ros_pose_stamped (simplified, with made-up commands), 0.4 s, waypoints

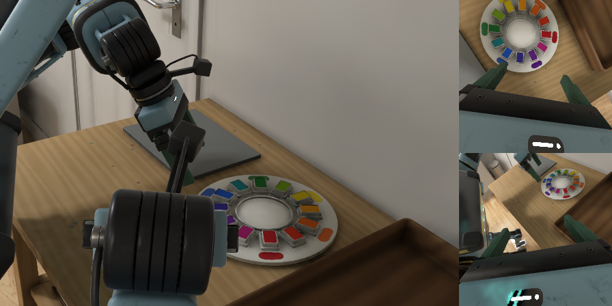R 388 -204 1088, 14 79 -60, 98 -19 -2, 110. L 496 133 971, 44 -17 -88, -35 -94 0, 110. Base. Camera 304 -690 1474, 26 83 -50, 96 -26 6
right_pose: {position: {x: 0.3884, y: -0.2043, z: 1.0877}, orientation: {x: -0.693, y: -0.565, z: -0.341, w: 0.290}}
right_gripper: {position: 0.1100}
left_pose: {position: {x: 0.4956, y: 0.1331, z: 0.9708}, orientation: {x: 0.954, y: -0.174, z: 0.239, w: 0.044}}
left_gripper: {position: 0.1100}
base: {forward: 0.0000, left: 0.0000, turn_left: 0.000}

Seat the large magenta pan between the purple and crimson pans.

finished: true
